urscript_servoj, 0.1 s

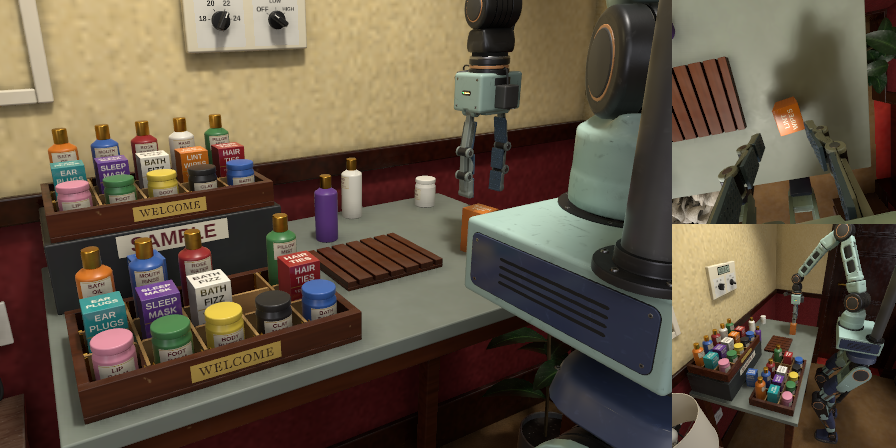R joints 35 21 18 124 -11 37 -14, 392 -129 935, -1 0 -100, 7 -100 0, 60. Torso joints 378. Base. Camera -311 536 1192, 83 -45 -33, -48 -88 -2
servoj([0.6161, 0.3614, 0.3113, 2.1722, -0.1833, 0.6425, -0.2458])
rq_move(144)
set_torso([0.378])
set_base([0.000, 0.000, 0.0000])

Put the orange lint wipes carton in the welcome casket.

servoj([0.6207, 0.4143, 0.3058, 2.1440, -0.2165, 0.6114, -0.2908])
